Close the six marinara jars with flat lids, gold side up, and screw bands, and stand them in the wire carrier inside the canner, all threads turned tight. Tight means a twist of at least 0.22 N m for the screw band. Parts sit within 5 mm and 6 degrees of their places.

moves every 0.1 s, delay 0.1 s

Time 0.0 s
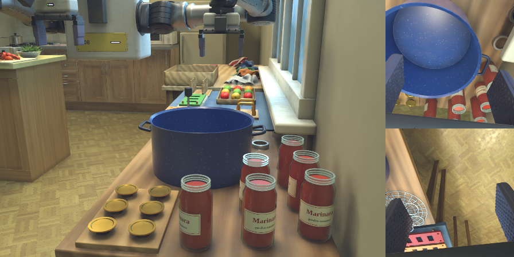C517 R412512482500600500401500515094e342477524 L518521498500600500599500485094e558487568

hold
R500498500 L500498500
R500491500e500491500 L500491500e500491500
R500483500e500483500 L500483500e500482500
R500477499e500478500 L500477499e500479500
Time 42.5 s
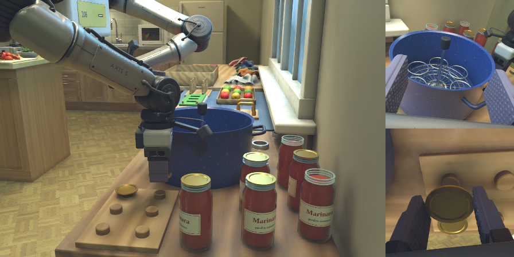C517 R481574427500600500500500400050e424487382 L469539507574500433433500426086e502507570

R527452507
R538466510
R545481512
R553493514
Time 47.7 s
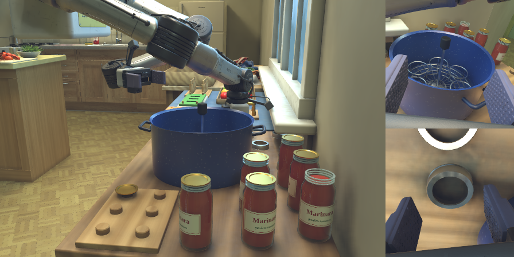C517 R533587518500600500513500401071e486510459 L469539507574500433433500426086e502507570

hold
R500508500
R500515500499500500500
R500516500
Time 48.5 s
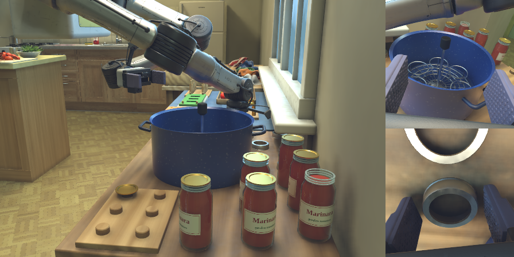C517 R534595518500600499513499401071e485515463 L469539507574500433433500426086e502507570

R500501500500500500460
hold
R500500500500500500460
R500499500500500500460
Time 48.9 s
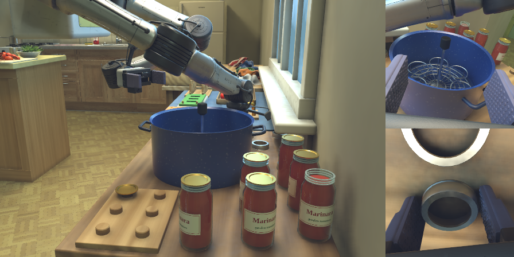C517 R534595518500600499513500401058e485515463 L469539507574500433433500426086e502507570

R500499500500500500490
R500500500500500500490
R500500500500500500490
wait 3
R500498500 L503500500500500500460
R500484500500499500500 L515500503500500500460e505498522
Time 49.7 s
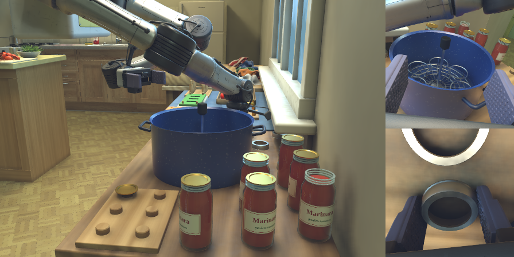C517 R533595518500600499513499401057e485515463 L469539507574500433433500426086e502507570

R501468499500496500500 L531500506501500501460e507498545
R503453497500487500500e511471479 L547501509503500503500e505496565
R503444494500477500500e511464477 L556501511505499505500e501495574
R504441488500468500500e509462476 L559502512505499506460e498491569
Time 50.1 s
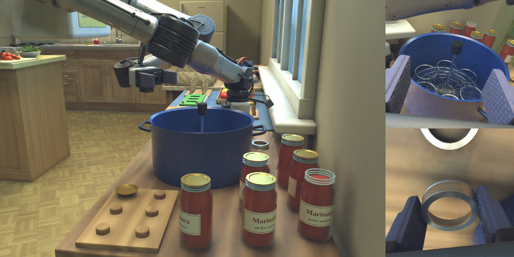C517 R534579517501600500527499404057e489503454 L484539509575504434434500425072e505505596

R506443482500462501500 L559502512505499507460e500479550
R510452470500461501500 L560503512506499507460e504468533
R514464459500461500500 L560504511506499507464e505466523
R517481450500461500500 L558509511506499508500e504470517
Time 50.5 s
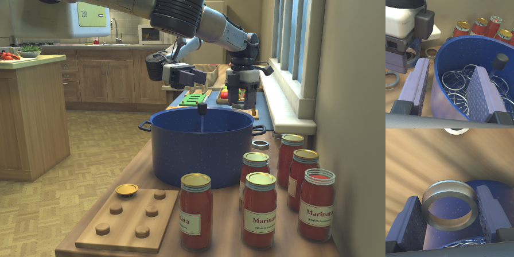C517 R537557507501600500574500432057e489489442 L510540515575517436435500424036e506494612

R518494445499461500500 L555516511506499508500
R519500442499460500500 L551525511506499507500
R520500442500460500500 L546533510506499507500
R520501442500460500500 L538543508506498507500
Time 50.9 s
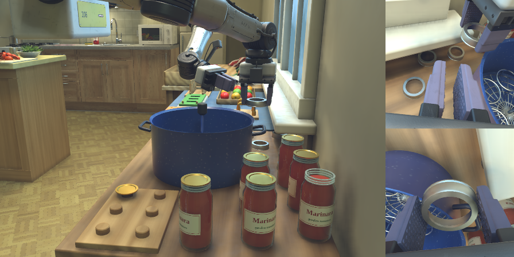C517 R545554483500600500599500486057e485487430 L534549519573531439436499423013e506489615

R520502442500460500500 L529551506506498507500e500516486
R519503442500465500500 L519557505506499506500e499523481
R519504444500471500500 L512557503505499505500e496529481
R515506455499482500500 L505549501e493530485
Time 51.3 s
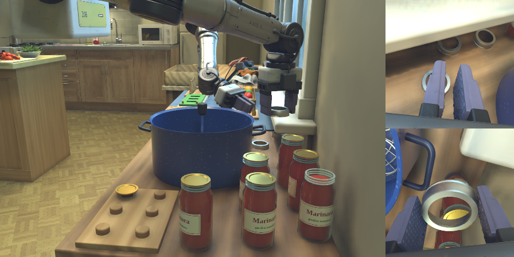C517 R554554457500600501592500539057e482487425 L546571522571543444438500422013e505499608

R510507468499492499500 L501536501501500501500
R505505484 L500519501
L500506501
hold
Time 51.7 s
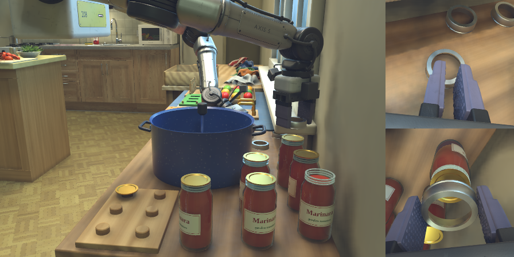C517 R557557445500600500587500550057e482488425 L547584522570545444438500422013e503506605

L500500500
hold
hold
R500507501 L511505492
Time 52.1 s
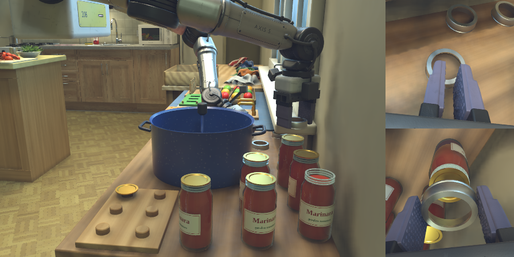C517 R558557446500600500587500550057e482488425 L547584522570545445438500422013e503506605

R500515502500500501500 L521509485
R500517501 L519510485500500501500
R500513500 L512509491
R499511500 L505507496
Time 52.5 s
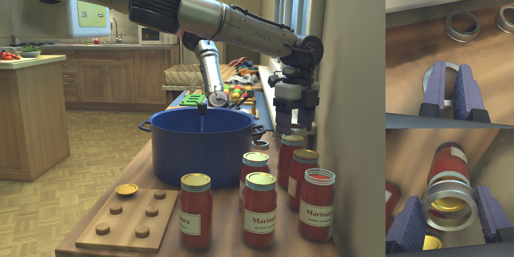C517 R558562446500600500587500550057e482492427 L554588517570546444438500422013e502510597

R499509501 L501505498500500500511
R500507500
R501504500500502500500
R500502500500514500500e501498501 L501500501
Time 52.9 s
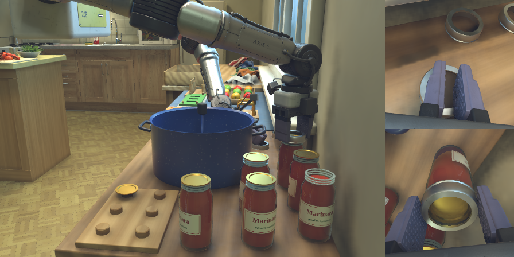C517 R558566446500600500587500549057e482494428 L555590516569546444438500422015e502511596

R500502500500528500500
R500502500500540500500
R499503500500549500500 L499500499
R499503500500552500500e501500500 L495498497
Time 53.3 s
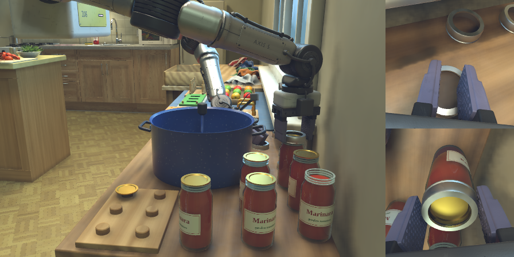C517 R558566446500600500600500505057e482494428 L555590516569546444438500422022e502511596

R498504499500553501500 L490497495
R498504499500553501500 L485497492
R498504500500552500500 L482499490
R498504499500552500500e500501500 L483502490
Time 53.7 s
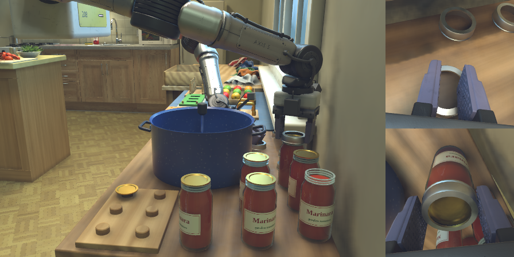C517 R558566446500600500574500433057e482494428 L551588513570546445438500422022e502511595

R498504499500553501500e502500502 L487504494500500500490
R498504500500553501500e500501501 L493502497
R498504500500553500500e500502500
R498504500500553500500e499502500
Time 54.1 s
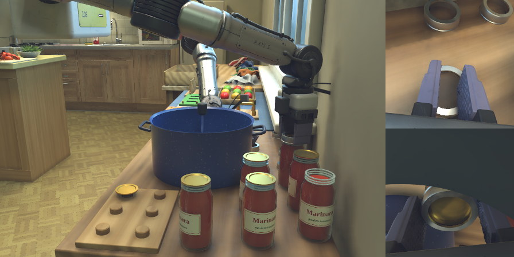C517 R558566446501600500505500400057e482493428 L546589511570546445438500422021e502512594

R498504500500552501500e500502502 L499500500500500500497
R498504500501552501500e499502501
R498504500501553500500e499502499
R498504500500553500500 L499497501
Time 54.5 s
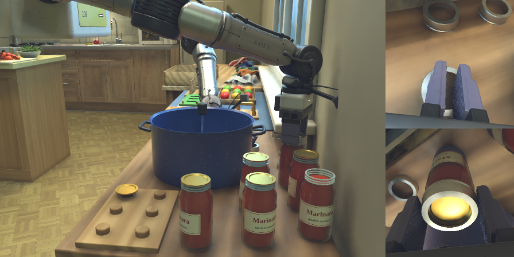C517 R558566446500600500433500426057e483493429 L546589511570546445438500422012e502512594

R498504500500553500500 L499493501
R498504500500553500500 L495487504
R498504500500551500500e499501500 L490482507e506483511
R498504501500545500500 L492476507
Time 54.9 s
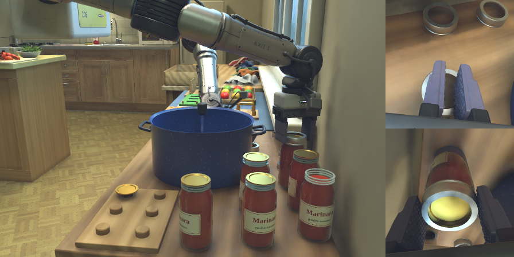C517 R558566446500600499400500495057e482494429 L545585512570546445438500422014e504507598

R498504501500536500500 L496468502500500499500
R498504501501521500500 L494457500498500498500
L488448499496501496540
L481446498495501494540e505473515
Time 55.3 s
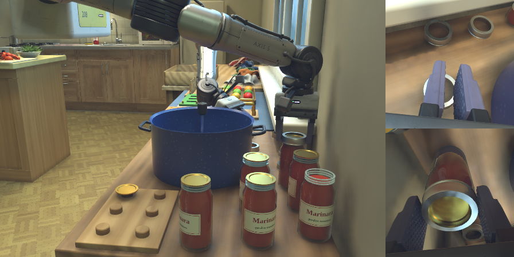C517 R558566446500600500407500537057e482495429 L542569513571543444438500422014e507496604

R498504501500501500500 L474449497494501493540e504477511
L465456496494501493540e501488510
L458464496494501493540e499498507
L451473496494502493540e498507501
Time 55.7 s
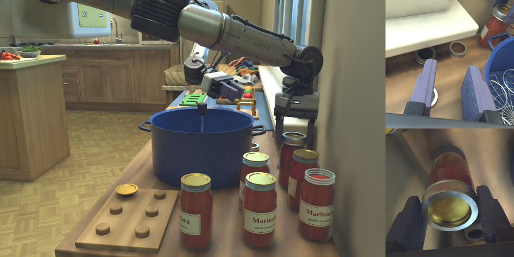C517 R558566446500600500407500538057e482494429 L527546512574529439436500423044e508490608

L446481495494502492540e497517494
L443489495493501492533e496525488
L441494494493501493500e494531483
L441498494494501493500e492535479
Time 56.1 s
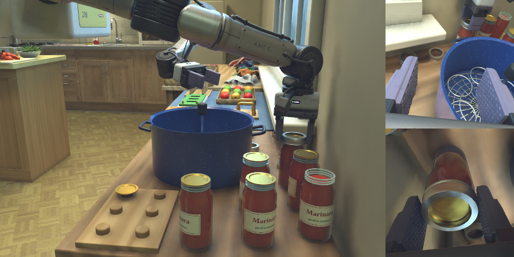C517 R558566446500600500407500538057e482494429 L506540510575517436435500424076e506499604

L441499495494502492500e485544481
L442499495494502493500e475555491
L444499496495501495500e465562498
L454499497497500496500e466551499
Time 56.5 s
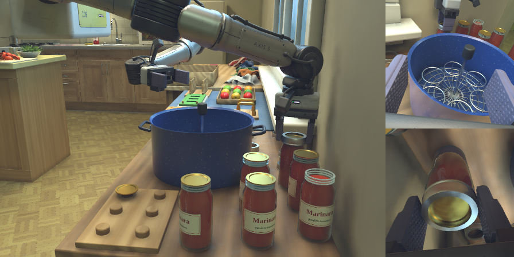C517 R558566446500600500407500538057e482495429 L481539508574504433433500426086e496521599

L466500498498500498500e473536498
L482500499e485519499
L494501500
hold
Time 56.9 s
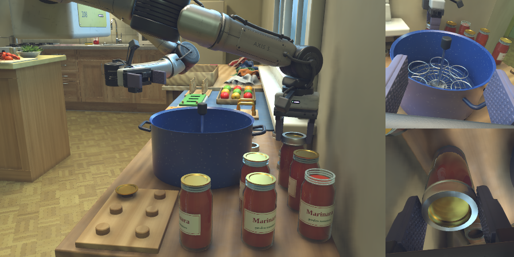C517 R558566446500600500407500538057e482495429 L469539507574500433433500426086e488531598

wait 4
L499501500
hold
hold
L499500501
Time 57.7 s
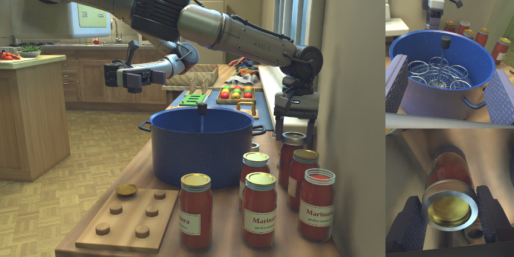C517 R558566446500600500407500538057e482495429 L469539507574500433433500426086e488531598

hold
R498497501500499500500
R498484501500497500500
R499468500500485500500e497479487
R500457499500467499500e498473484
R498456499500454500500
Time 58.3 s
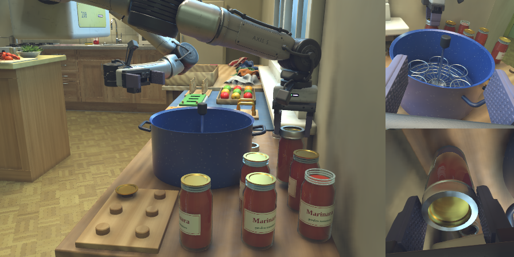C517 R557558446500600500402500522057e481488424 L468539507574500433433500426086e488531599

R496463500500448500500
R495469501500447500500
R494471501500447500500e495484489
R493471501500447500500e496484490
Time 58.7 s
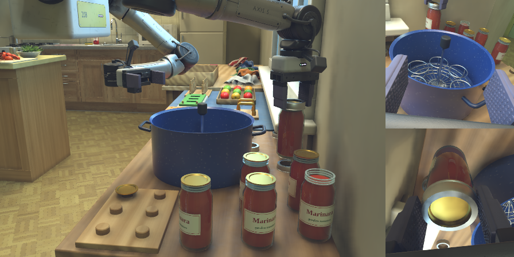C517 R555543447500600500415500447057e479480419 L468539507574500433433500426086e488531599

R491471501500447500500e494485489
R488473502500447500500e493485488
R485476502500447500500e492487487
R481480503500447500500e490489486
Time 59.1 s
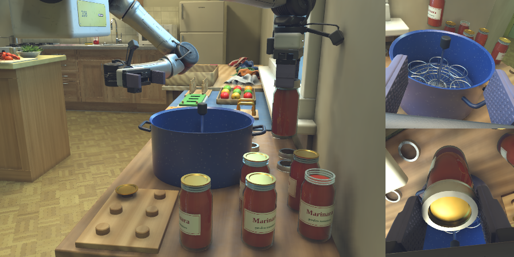C517 R550531447501600500480500402057e476474413 L468539507574500433433500426086e488531599

R477484503500447500500e486491483
R474490504500447500500e485494483
R472495504500447501500e485497484
R472496504500447500500e484497484 L501499493
